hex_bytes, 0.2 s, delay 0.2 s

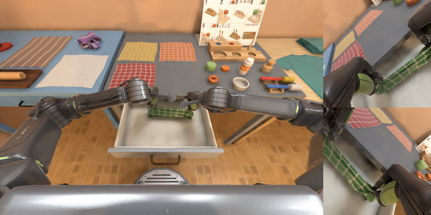R 143 490 344, 0 100 0, -19 0 98, 0, tips 14 32 124, 18 44 123, 6 45 63, -10 43 56, -22 42 51. L -37 458 344, 1 100 0, -17 0 -99, 0, tips 15 -48 120, 22 -51 126, 4 -46 125, -13 -47 122, -28 -49 109. Base. Head 0 54. Camera 1304, 0 81 58, 100 0 0

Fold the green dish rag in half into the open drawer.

8067CB817800800800FFF800800800800800800800800800800800800800800800805834816800800800FFF800800800800800800800800800800800800800800800800800800800800
